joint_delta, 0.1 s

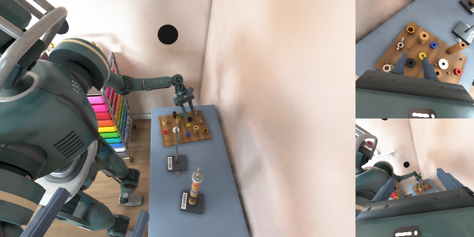R joints 35 47 23 120 -48 84 -17, 318 -230 1358, 13 99 -7, 99 -13 0, 110. L joints 2 35 17 66 -102 76 -87, 423 443 791, 43 -54 -72, -77 -63 1, 41. Torso joints 476. Camera 427 -281 1626, -7 63 -77, 99 11 0

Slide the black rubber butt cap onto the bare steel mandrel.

R501500499500500500500500 L514496492468499492480500
